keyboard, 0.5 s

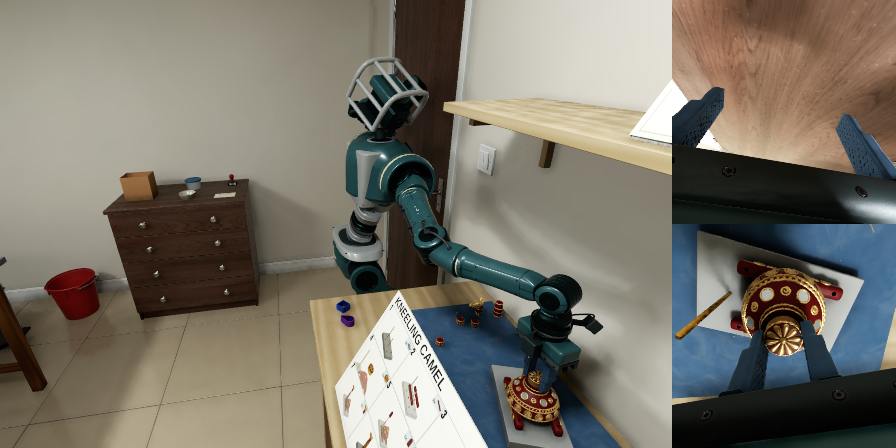R 400 612 557, 2 100 0, 27 0 -96, 32. L 243 325 1814, 77 55 32, 37 2 -93, 110. Base. Camera 733, -1 41 91, 100 3 0

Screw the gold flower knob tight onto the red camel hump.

R> a1 i1 e63 x32
